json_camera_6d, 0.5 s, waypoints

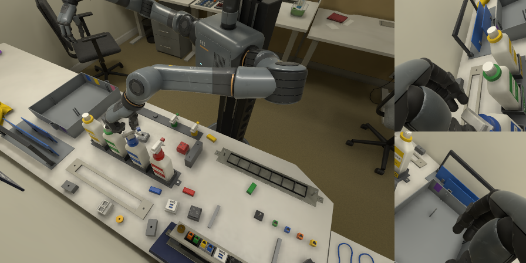R -586 -461 951, 1 60 80, -40 73 -55, 37, tips 16 20 124, 26 73 125, 6 74 125, -13 40 67. L -245 -15 669, 0 60 80, 99 -8 6, 29, tips 16 -24 124, 26 -70 125, 6 -69 125, -13 -40 67. Base. Camera 794, 0 -61 -79
{"right": {"position": [-0.586, -0.461, 0.951], "rotation": [0.918, 0.309, -0.249, -0.397, 0.735, -0.550], "gripper": 0.037, "thumb": [0.016, 0.020, 0.124], "index": [0.026, 0.073, 0.125], "middle": [0.006, 0.074, 0.125], "ring": [-0.013, 0.040, 0.067]}, "left": {"position": [-0.245, -0.015, 0.669], "rotation": [-0.102, -0.793, 0.600, 0.995, -0.082, 0.061], "gripper": 0.029, "thumb": [0.016, -0.024, 0.124], "index": [0.026, -0.070, 0.125], "middle": [0.006, -0.069, 0.125], "ring": [-0.013, -0.040, 0.067]}, "base": [0.000, 0.000, 0.000]}

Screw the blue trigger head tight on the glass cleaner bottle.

{"right": {"position": [-0.586, -0.461, 0.950], "rotation": [0.918, 0.310, -0.249, -0.397, 0.735, -0.550], "gripper": 0.038, "thumb": [0.016, 0.019, 0.124], "index": [0.026, 0.073, 0.125], "middle": [0.006, 0.074, 0.125], "ring": [-0.013, 0.040, 0.067]}, "left": {"position": [-0.246, -0.015, 0.670], "rotation": [-0.888, -0.370, 0.274, 0.460, -0.712, 0.530], "gripper": 0.029, "thumb": [0.017, -0.024, 0.124], "index": [0.026, -0.070, 0.125], "middle": [0.006, -0.069, 0.125], "ring": [-0.013, -0.040, 0.067]}, "base": [0.000, 0.000, 0.000]}
